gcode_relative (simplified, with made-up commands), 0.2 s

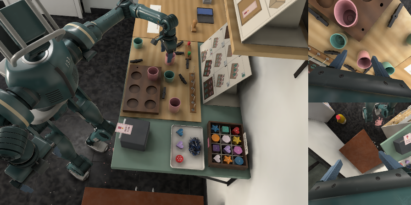R 356 -322 317, 0 0 -100, 0 100 0, 110. L 381 466 111, 0 0 -100, -77 64 -1, 73. Base. Camera 719 -362 1031, -23 49 -84, 88 48 4

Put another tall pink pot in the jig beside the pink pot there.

T2 G91 G1 X4.7 Y30.5 Z-3.3 A-0.3 B0.2 C-0.5 S73.1
